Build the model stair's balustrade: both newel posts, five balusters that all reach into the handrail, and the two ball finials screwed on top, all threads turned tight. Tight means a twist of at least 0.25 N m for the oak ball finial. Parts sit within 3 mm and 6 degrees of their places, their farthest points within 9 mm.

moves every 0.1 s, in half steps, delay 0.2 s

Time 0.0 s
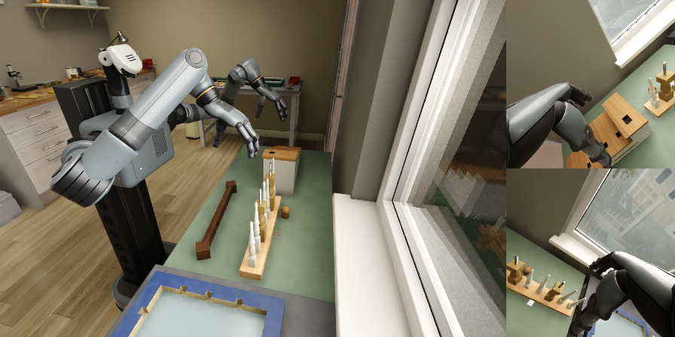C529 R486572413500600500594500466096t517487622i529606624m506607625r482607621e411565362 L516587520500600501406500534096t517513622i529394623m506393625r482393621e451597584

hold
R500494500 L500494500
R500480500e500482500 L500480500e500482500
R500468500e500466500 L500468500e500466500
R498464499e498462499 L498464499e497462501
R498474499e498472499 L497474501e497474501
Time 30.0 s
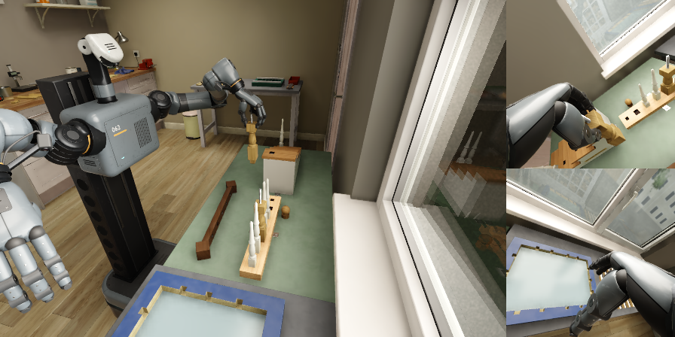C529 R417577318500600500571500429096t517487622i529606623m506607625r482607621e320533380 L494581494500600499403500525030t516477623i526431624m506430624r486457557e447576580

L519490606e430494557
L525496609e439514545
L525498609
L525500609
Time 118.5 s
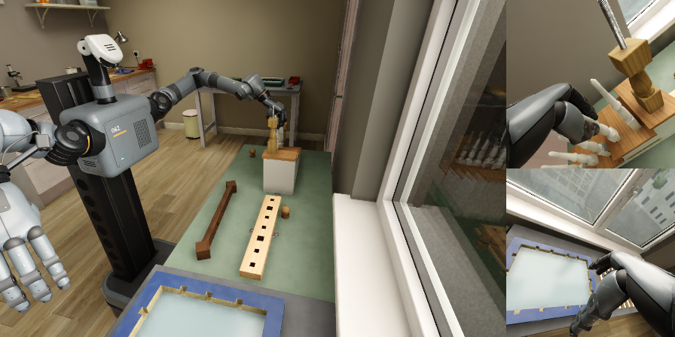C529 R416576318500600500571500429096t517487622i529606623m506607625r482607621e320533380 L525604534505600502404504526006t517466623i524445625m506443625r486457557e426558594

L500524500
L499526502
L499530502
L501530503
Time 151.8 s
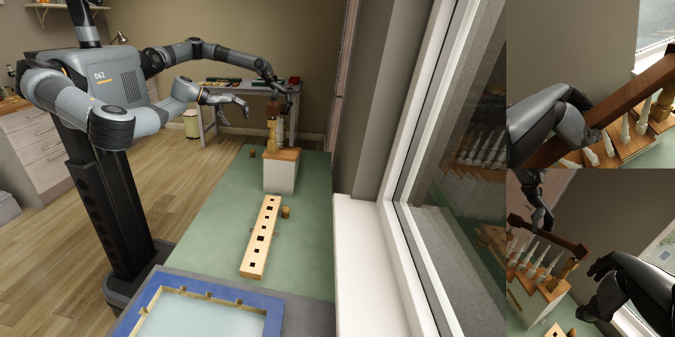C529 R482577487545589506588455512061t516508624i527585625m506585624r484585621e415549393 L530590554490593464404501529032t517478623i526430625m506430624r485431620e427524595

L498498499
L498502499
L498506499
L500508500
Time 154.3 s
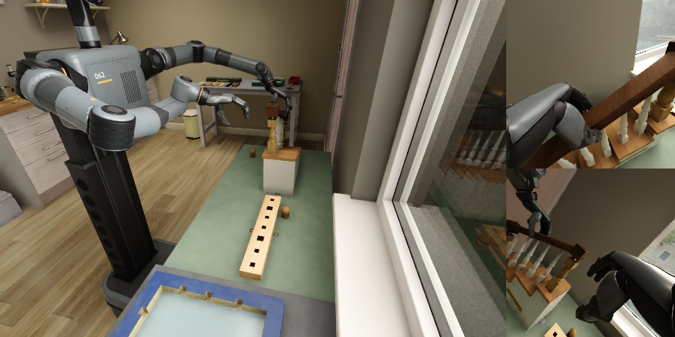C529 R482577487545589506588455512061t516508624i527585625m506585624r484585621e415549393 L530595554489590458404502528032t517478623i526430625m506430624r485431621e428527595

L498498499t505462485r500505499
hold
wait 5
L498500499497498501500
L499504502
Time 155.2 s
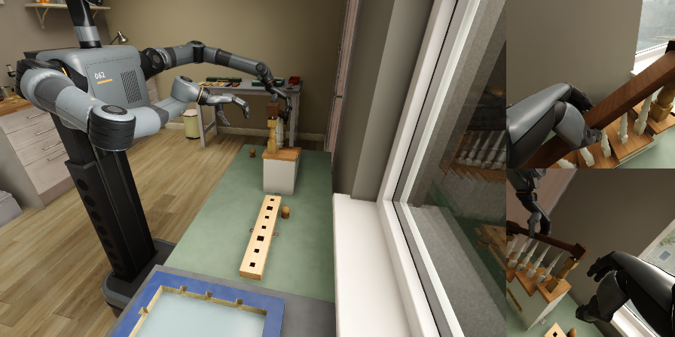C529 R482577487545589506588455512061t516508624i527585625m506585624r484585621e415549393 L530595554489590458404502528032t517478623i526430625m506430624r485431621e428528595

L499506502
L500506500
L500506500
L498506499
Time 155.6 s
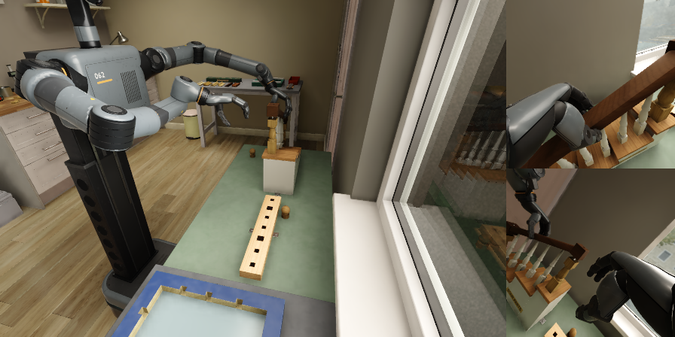C529 R482577487545589506588455512061t516508624i527585625m506585624r484585621e415549393 L530597554489590457404501528032t517478623i526430625m506430624r485431621e428529595

L498508499
L498508499
L498508499
L498508499
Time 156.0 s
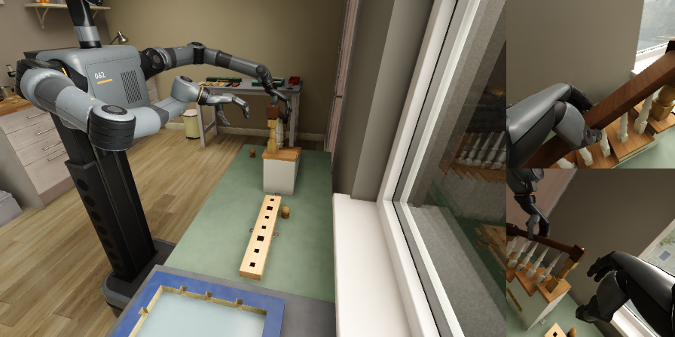C529 R482577487545589506588455512061t516508624i527585625m506585624r484585621e415549393 L530599554489590457404502528032t517478623i526430625m506430624r485430621e428530595

L500510500
L500510500
hold
hold
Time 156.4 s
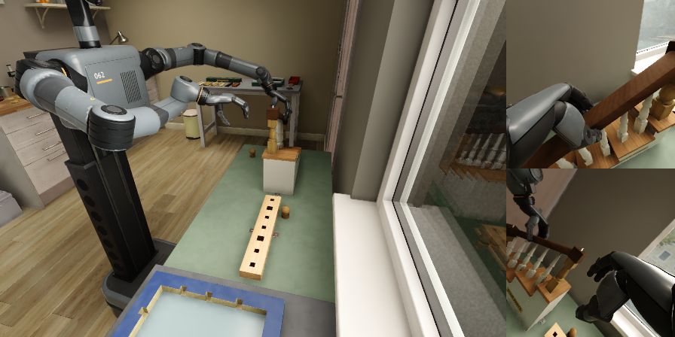C529 R482577487545589506588454512061t516508624i527585625m506585624r484585621e415549393 L530600554490590457404502528032t517478623i526430624m506430624r485431621e429530595

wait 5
Lt502479495i499511498m500506499r500503499
Lt499500500i500501500m500501500r500501500
L497506501t500501500i500499500m500499500r500499500
Lt500501500i500498500m500498500r500498500
L497504501500500500500t500501500i500498500m500498500r500497500
L499498502t500502500i500498500m500497500r500497500
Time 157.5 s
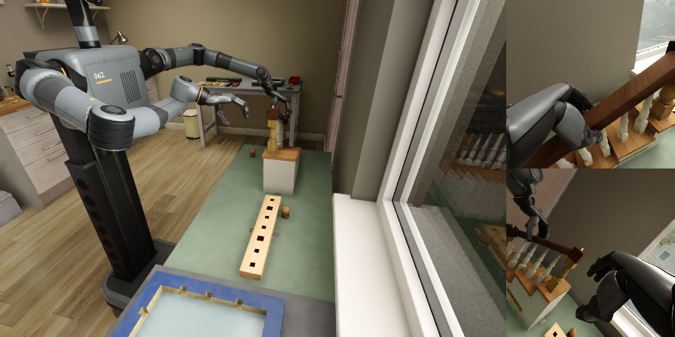C529 R482577487545589506588454512061t516508624i527585625m506585624r484585621e415549393 L530600554489590457404502528036t517480623i526428625m506429625r485430621e429530595

L501484507t500508500i501492500m500492500r499492500
L502474512t500511500i501487500m500487500r499487500
L503470512i501490500m500490500
L503474512
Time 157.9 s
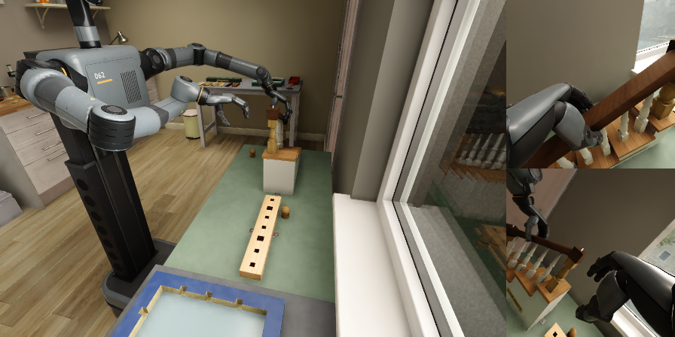C529 R482577487545589506588455512061t516508624i527585625m506585624r484585621e415549393 L530598555490590457404502528046t517485624i526422625m506423625r485423621e428529595

L503484508
hold
hold
hold
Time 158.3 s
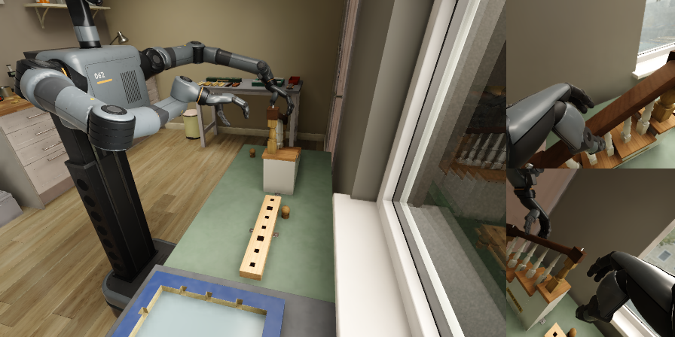C529 R482577487545589506588454512061t516508624i527585625m506585624r484585621e415549393 L531594557490590457404502528061t517492623i527415625m506415625r484415621e428528595

hold
R498506490499500502500 L493496501503498499500
R495512476500500504500e489496480 L488492503507496499500
R492522457499502506500e480496465 L479488504515492500500
R493532440500502509500 L471484503520488498500
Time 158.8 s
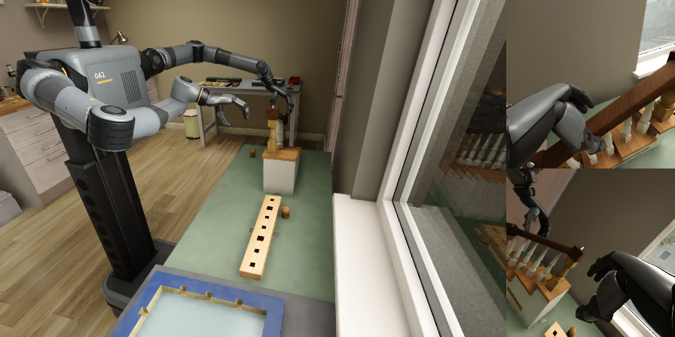C529 R482578485544590506589456512061t516508624i527585625m506585624r484585621e414548391 L530594558490591459403502526061t517492623i527415625m506415625r484415621e426525596

R495542426499504513500 L463480504525484498500
R495546417498504514500 L458476506529482497500
R494550413497504516500e451494446 L456476507529482497500
R494550414499504517500e451488448 L456478505529484497500
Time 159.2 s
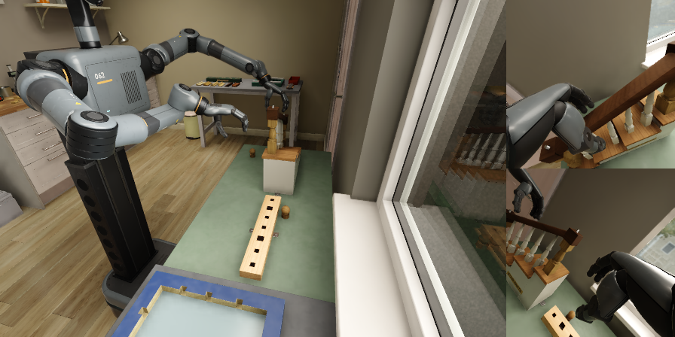C529 R480588468535594504593465510061t516508624i527585625m506585624r484585621e406549380 L521589560496598478401499514061t517492623i527415625m506415625r484415621e420510596

R494550414499504517500e451486453 L462480503527484499500
R494550413497504516500 L468484504520486498500
R496550413498506514500 L479488504516490498500
R495552415500506515500 L488494503509494500500
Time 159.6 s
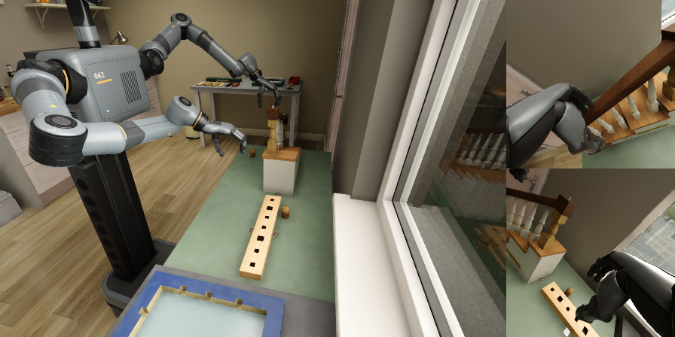C529 R478598451524597502597476508061t516508624i527585625m506585624r484585621e395547370 L514586561499600495400499504061t517492623i527415625m506415625r484415621e414497592

R495550415499504517500e460484472 L495496502504498500500
R496550413497504516500e465482476 L497498501
R496550413498504514500e469482480
R494550414498504514500
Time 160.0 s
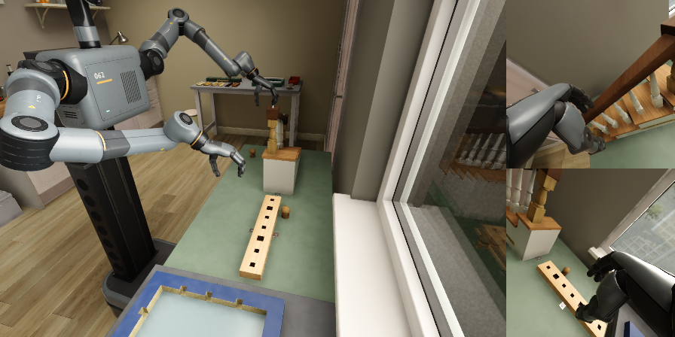C529 R476611430511599501599489504061t516508624i527585625m506585624r484585621e386544364 L512585562500600500400500502061t517492623i527415625m506415625r484415621e412495591

R494544423498504514500
R496538435499504513500
R498526454499504508500
R497516471500502504500
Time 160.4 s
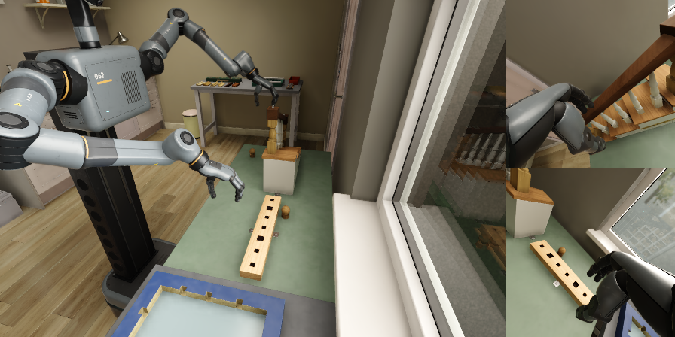C529 R475619416502600500600498502061t516508624i527585625m506585624r484585621e381542361 L512585562500600500400500502061t517492623i527415625m506415625r484415621e412495591

R499508487
L500500500
hold
hold
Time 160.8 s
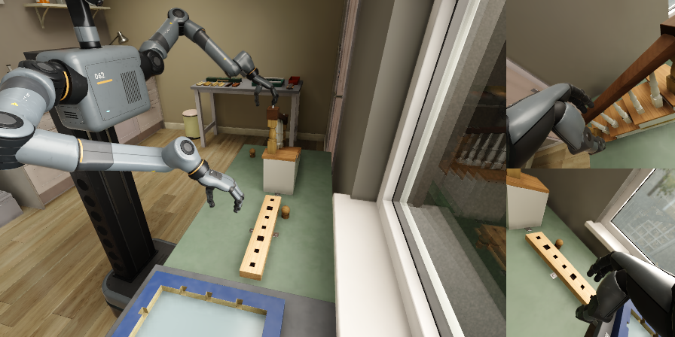C529 R474621412500600500600500501061t516508624i527585625m506585624r484585621e380542361 L512585562500600499400500502061t517492623i527415625m506415625r484415621e412495591

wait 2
B500500501
B504500508
B511500523
L502502501 B519501540
R507504503499500502500 L505504504 B526501555
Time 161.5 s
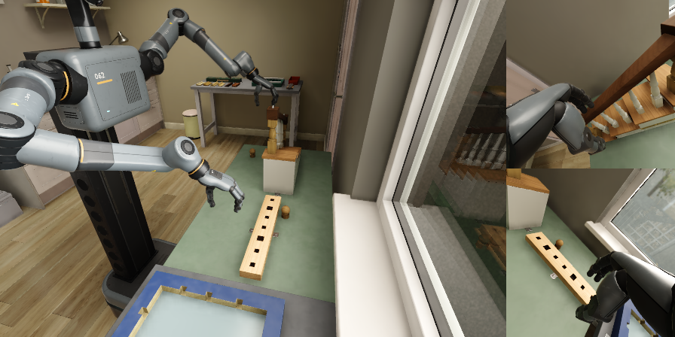C529 R476621413501600500600499502061t516508624i527585625m506585624r484585621e385542361 L512584563500600499400500500061t517492623i527415625m506415625r484415621e412495592

B531502563
B534502568
L499502502500498500500 B534502570
R497498501 B533502567
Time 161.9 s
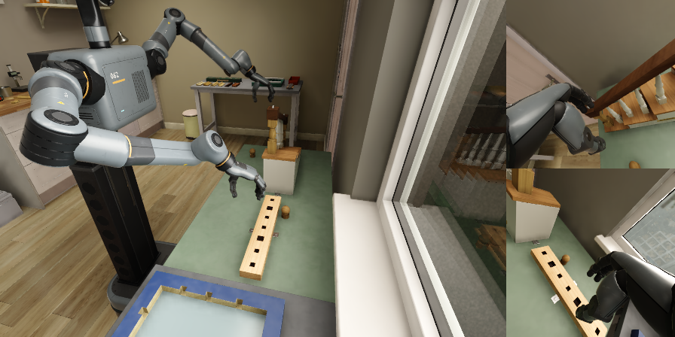C529 R499622432500600500598500519061t516508624i527585625m506585624r484585621e420542366 L508585586500600500401500484061t517492623i527415625m506415625r484415621e404495598

B529502561
B525501550
R498498499 B518501536
R497498497 L499498497 B511501521
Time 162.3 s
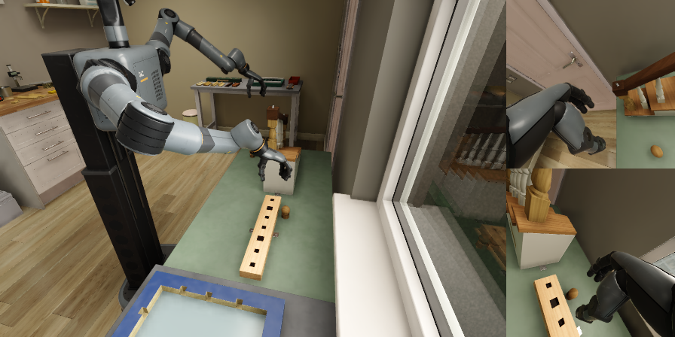C529 R520622458500600500593500538061t516508624i527585625m506585624r484585621e454542377 L499585611500600499407500464061t517492623i527415625m506415625r484415621e395495602

R496498494 L498496495
R494498493 L498494495
hold
hold
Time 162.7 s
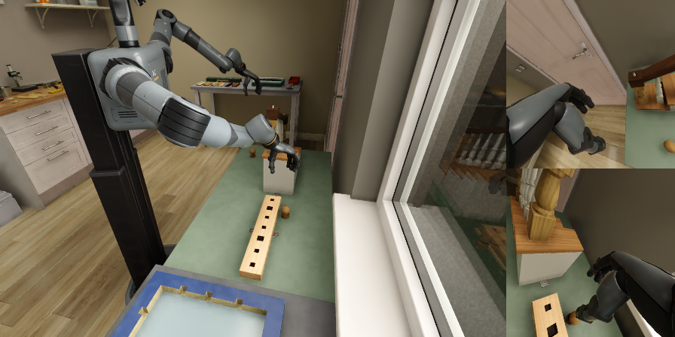C529 R525622466500600500590500543061t516508624i527585625m506585624r484585621e461542380 L496585618500600499409500459061t517492623i527415625m506415625r484415621e393495603

hold
hold
hold
hold
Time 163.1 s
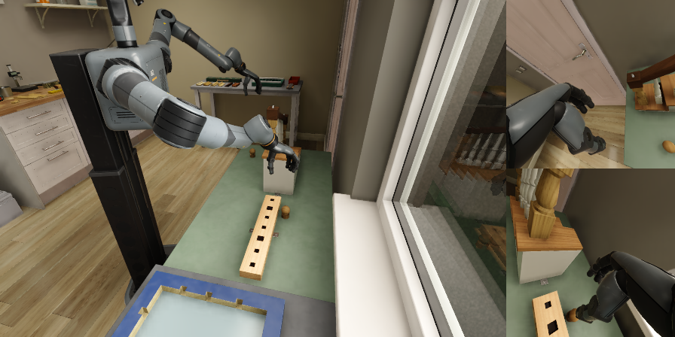C529 R525622465500600500591500542061t516508624i527585625m506585624r484585621e460542380 L496585617500600500409500459061t517492623i527415625m506415625r484415621e393495603

B500500500
Lt500501500i500498500m500499500r500501500
Lt500507501i501492501m500495501r501512497
Lt500514500i501485500m500487501r502531485
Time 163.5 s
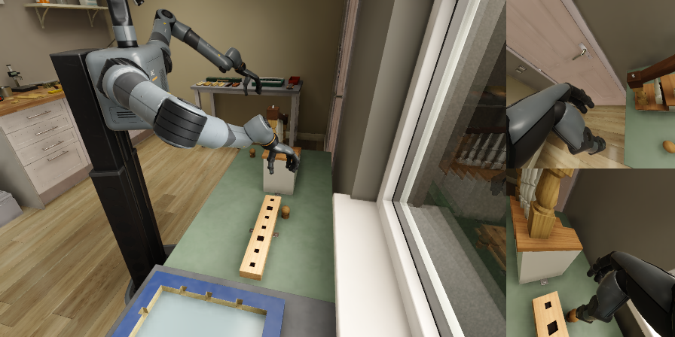C529 R524621465500600500591500542061t516508624i527585625m506585624r484585621e460542380 L496585617500600500409500459061t517492623i527414625m506415625r484415621e393495603

Lt500518499i502484499m500482500r503542462
Lt500514498i501490499m500484499r502530455
Li501494498r501514466
Lr500503485
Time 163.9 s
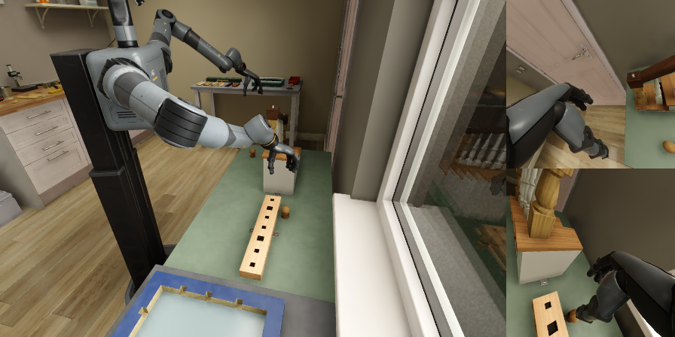C529 R524622465500600500591500542061t516508624i527585625m506585624r484585621e460542380 L496585617500600500409500459094t517509623i529398625m506399626r487454594e393495603

Lr500501493
hold
Rt500499500i500502500m500501500r500499500 Lr500499497
Rt500493501i501509501m500506501r501491499
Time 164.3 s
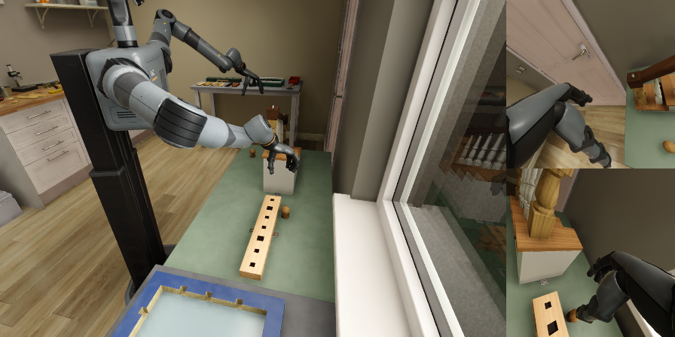C529 R524622465500600500591500542061t516508624i527585625m506585624r484585621e460542380 L496585617500600500409500459096t517513622i529398625m506393625r487460569e393495603

Rt500486500i501516500m500513501r502469484
Rt501483498i502516499m500518500r503457461
Rt501486497m500516499r502469454
Ri501505498r501486466
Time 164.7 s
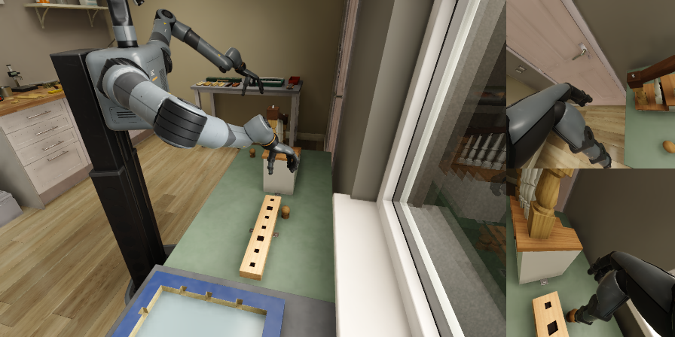C529 R524622465500600500591500542082t516498624i528598625m506594626r486563612e460542380 L496585617500600500409500459096t517513622i529398625m506393625r487460567e393495603

hold
Rt500499500r500499493
Rr500500495
hold
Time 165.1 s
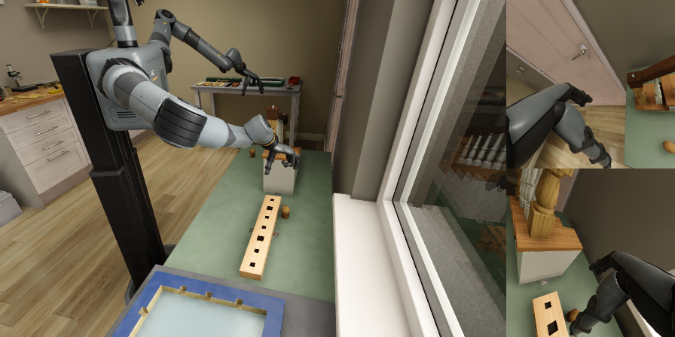C529 R524622465500600500591500542096t517487622i529602625m506607624r487540571e460542380 L496585617500600500409500459096t517513622i529398625m506393625r487460567e393495603

hold
hold
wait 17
R501510492503496499500t500502501i500501500m500498500 L501510494500502500500t500493502i500499500m500501500
R505524485505492498500t500507502i500495500m500492500 L499524487500504500500t500487502i500505500m500507500
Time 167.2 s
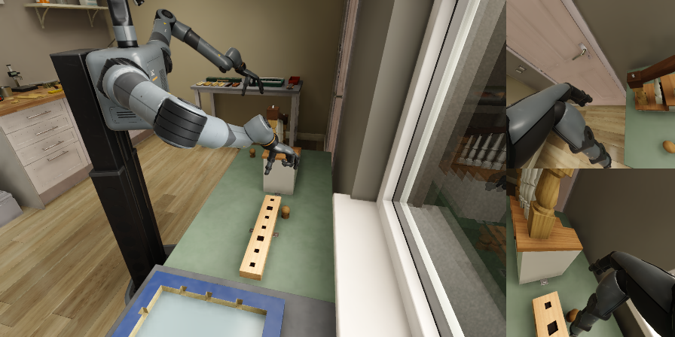C529 R524622465500600500591500542096t517487622i529602625m506607624r487540566e460542380 L496585617500600500409500459096t517513622i529398625m506393625r487460567e393495603

R507542473511488496500t500511502i499490500m500488500 L499544478500508500500t500483501i499510500m500512500
R511556464514482493500t500510501i499490500m500488500 L500562470500512500500t500487500i499511500m500512500
R512566457514476493500t500512500i499491499m500488500 L501580461500516500500t500490500i499510500m500512500
R511564459511472494500t499510499i499491499m500488500 L499590456500518500500i499510500m500512500
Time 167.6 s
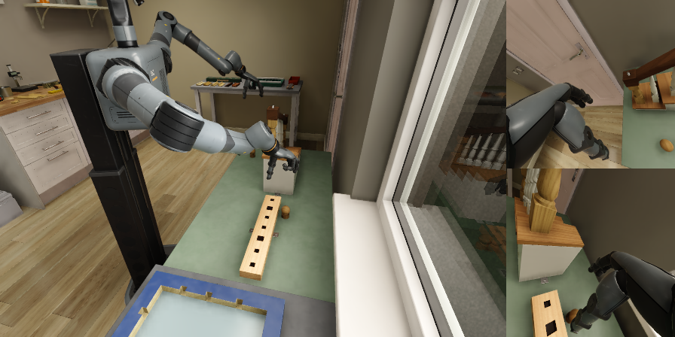C529 R526628461502600505587496549084t517496624i528594625m506597624r487540566e456546377 L496592614500600500407500463077t517498624i528406625m506402625r487460567e395501606

R509552469506468496500t499510500i500496500m500495500 L500596454500518500500t500491500i500501500m500502500
R507536483502466496500t500505500i500496500m500495500 L500596454500518500500t501480498i500506500m500506499r500500498
R507518494496466498500t500503500i500497500m500498500 L500594454500520500500t500499500i500502500m500504500r500501500
R504510502494466499500t501512499i499492499m500493499r500501498 L498594454500520500500t501493499i500506499m500508499r500500499
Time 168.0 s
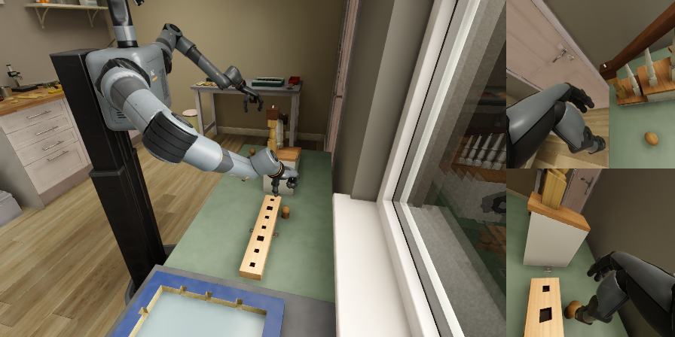C529 R528641454504599512574489567061t517508624i527585625m506586624r487540566e457547378 L496611604500600500403500476058t517488624i527414625m506412625r487459567e397517611

R504506502491466500500t500501500i500499500m500499500r500501500 L498594454500518500500t500510500i500500499m500501500r500500501
R502508501491466500500r500500501 L498594455500518500500t500507500i500499500
R504506500491464500500 L500590461500516500500
R504510500491466500500 L500584465499514497500
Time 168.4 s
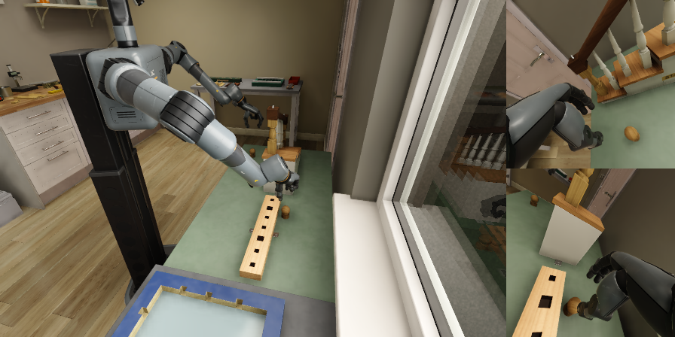C529 R529643454502600507551493586053t517513624i527581624m506583624r487541566e468536387 L495633593499600500400499492052t517486623i527418624m506418624r487460566e399537613

R504514500491470500500i500501500 L500572476499510497500
R500522500493474501500 L497558486500506500500
R500528500496480500500 L499538493
R500530500496488498500 L502520496
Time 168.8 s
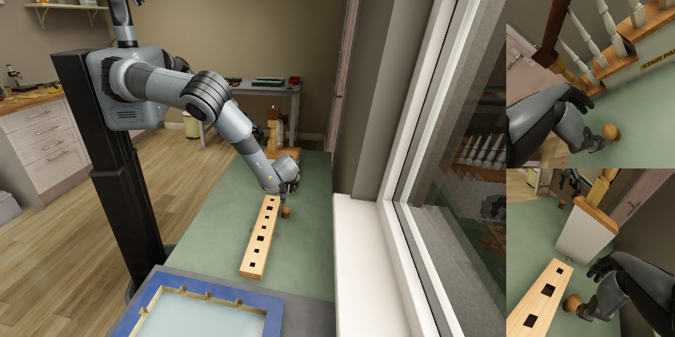C529 R529646453500600502532498595056t517511624i527583625m506583624r487540567e474533398 L495648588500600499400500499056t517489623i527417625m506417624r487460567e400552610

R498528499 L501508498
R500520500
R500510500
hold
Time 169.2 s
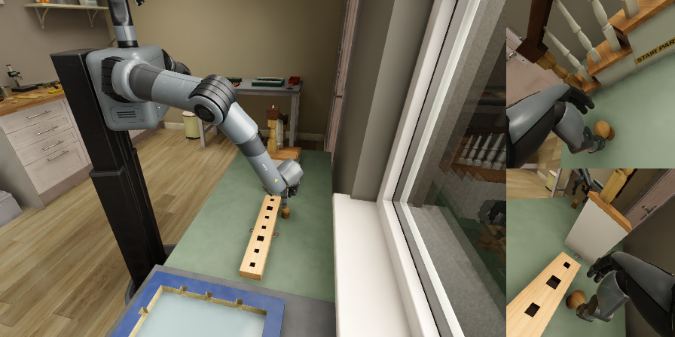C529 R529652453501600500524500597056t517511624i527583625m506583624r487540567e475537401 L495652587500600499400500500056t517489623i527417625m506417624r487460567e400554609

hold
hold
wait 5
L501500503
hold
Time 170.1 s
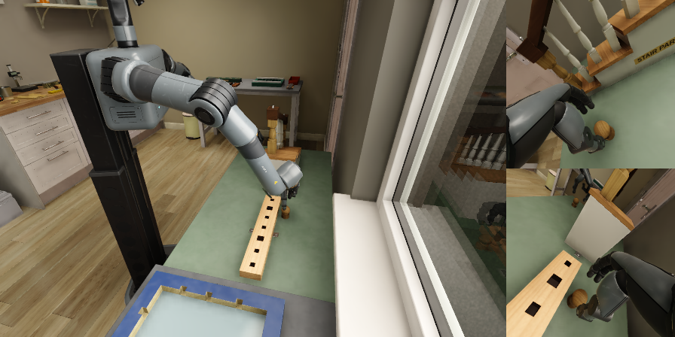C529 R529652453501600500525500597056t517511624i527583625m506583624r487540567e475537401 L495652587500600499400500500056t517489623i527417625m506417624r487460567e400554609

hold
hold
R500510500499498502500 L498510499
R500522500 L498520499
R500534500 L498534499498500499500
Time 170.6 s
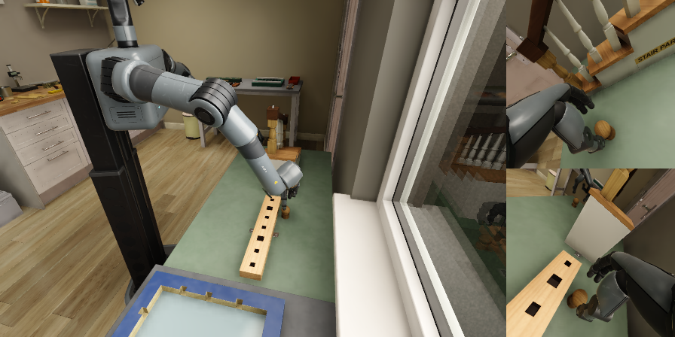C529 R529653453500600500524500597056t517511624i527583625m506583624r487540567e476538402 L495653587500600499400500500056t517489623i527417625m506417624r487460567e400555609

R502540501500498500500 L497542501
R503544499 L498544499
R501544498 L500542500
R500536500 L500536500
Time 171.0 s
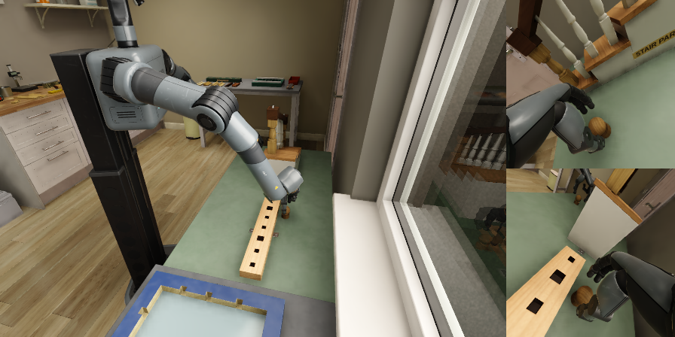C529 R530660454500600500523501597056t517511624i527583625m506583624r487540567e476546405 L495660587500600498400500500056t517489623i527417625m506417624r487460567e400562606

R500526500e491528505 L498526499
R500512500e494516499 L498512499
Re497508497
L500500500
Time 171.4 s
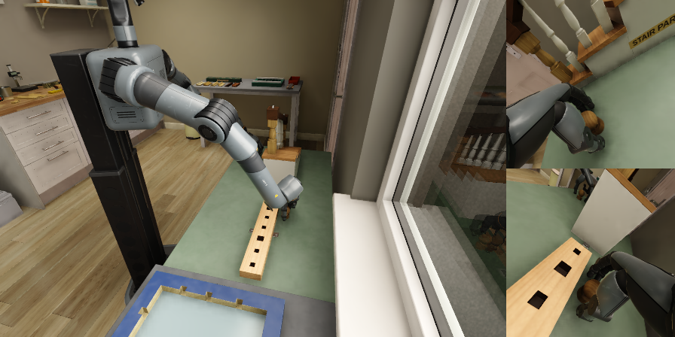C529 R530667453500600499523501597056t517511624i527583625m506583624r487540567e474552407 L495667587501600498400501500056t517489623i527417625m506417624r487460567e400567604

hold
R500500500
hold
hold
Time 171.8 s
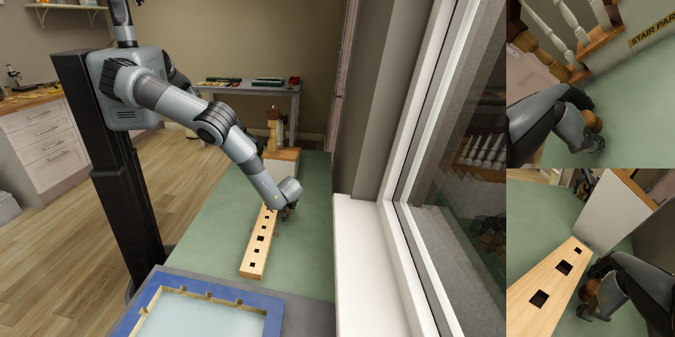C529 R530667453500600500523501597056t517511624i527583625m506583624r487540567e474552406 L495667587501600499400501500056t517489623i527417625m506417624r487460567e400567604

Rt500505500i500495500m500495500 Lt500494500i500505500m500505500
hold
Ri500495500m500495500 Li500505500
Rt500504500i500495500m500495500 Lt500496500i500505500m500505500
Rt500504500i500495500m500495500 Lt500496500i499505500
Rt500504500i500495500m500495500 Li499506500m500504500
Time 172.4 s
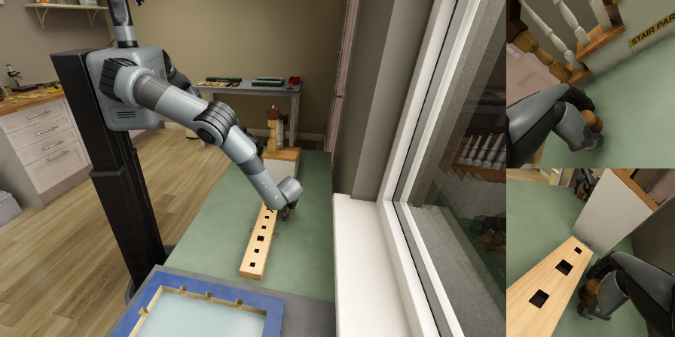C529 R530667453500600500523501597046t517515624i526578625m506578625r487540567e474552406 L495667587501600499400501500046t517484623i526422625m506422624r487460567e400567604

Rt500504500i500495500m500495500 Lt500496500i499506500m500504500
Rt500504500i500495500m500495500 Lt500496500i499506500m500504500
Rt500504500i500495500m500495500 Lt500496500i499506500m500504500
Rt500505500i500495500m500495500 Lt500496500i499506500m500504500
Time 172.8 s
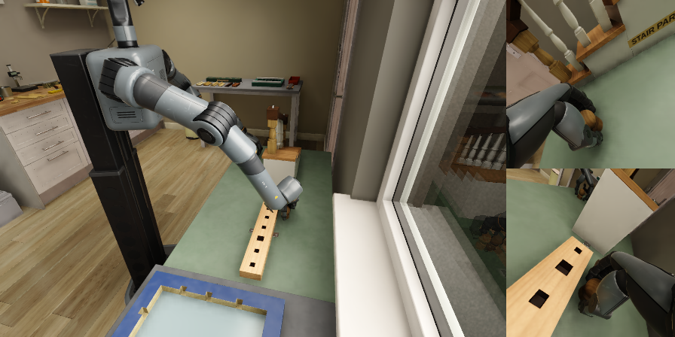C529 R530667453500600500523501597035t517520624i526571625m506572625r487540567e474552406 L495667587501600499400501500035t517480624i526429625m506427624r487460567e400567604

Rt500505500i500495500m500495500 Lt500496500i499506500m500504500
Rt500505500i500495500m500495500 Lt500496500i499507499m500504500
Rt500502500i500499500m500499500 Lt500501500i500501499m500504500
Rt500506498i500499499m500498499r500500499 Lm500504500
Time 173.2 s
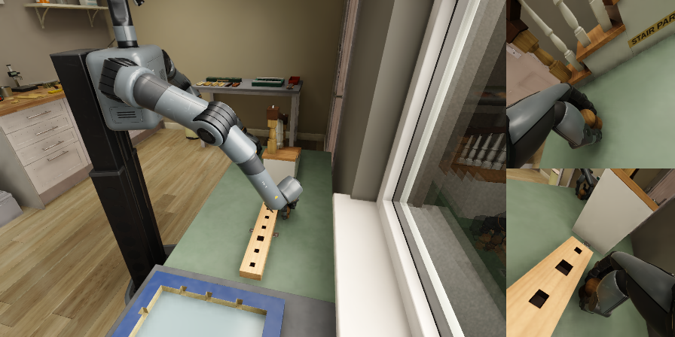C529 R530667453500600500523501597026t517524624i525566625m506566625r487540567e474552406 L495667587501600499400501500026t517476624i525435625m506432624r487460567e400567604

Rt501511497i500497499m500497498r500500497 Lm500504501
Rt501511497i500495499m500496498 Lt500496499i500501500m500499500
Rt501511498i500494499m500494498r500500497 Lt500491499i500503500m500501499r500500499
Rt501510498r500500497 Lt501487498i500505499m500503498r500500497
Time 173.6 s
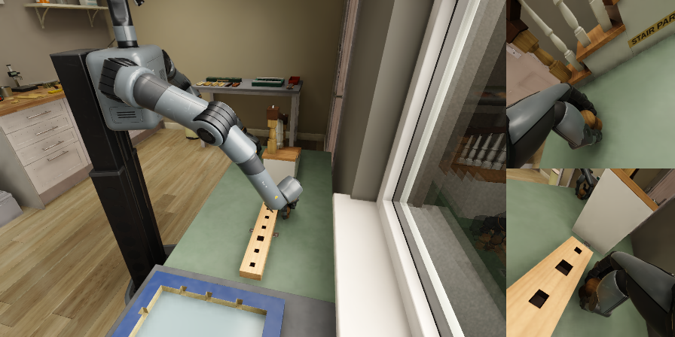C529 R530667453500600500523501597024t517526623i525566625m506566625r487540565e474552406 L495667587501600499400501500026t517478624i525436624m506436625r487460567e400567604

Rr500500497 Lt501490498
Rr500500497 Lt501493499r500500497
Lr500500497
Rr500500497 Lr500500497
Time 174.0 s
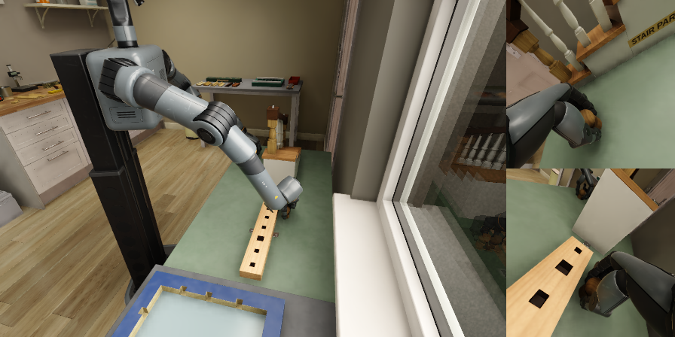C529 R530667453500600500523501597024t517525623i525566625m506566625r487540561e474552406 L495667587501600499400501500023t517475624i525436625m506434625r487460564e400567604

Li500504499r500500497
hold
Rr500501499 Lr500499497
R500498500 L500496500
